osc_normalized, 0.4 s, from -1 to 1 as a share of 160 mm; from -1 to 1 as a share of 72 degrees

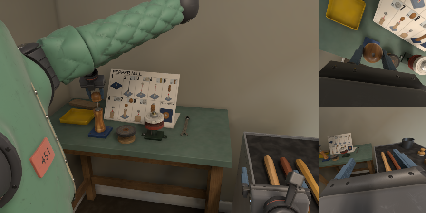R 649 16 290, 42 91 -7, 91 -41 8, 110. L 215 818 215, 8 36 -93, 97 -23 0, 51. Base. Camera 273 -435 721, 19 89 -42, 98 -21 -1

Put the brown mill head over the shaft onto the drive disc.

[0.001, 0.000, -0.001, 0.000, 0.000, 0.000, -1.00, 0.001, 0.000, -0.187, 0.000, 0.000, 0.000, 0.22, 0.000, 0.000, 0.000]
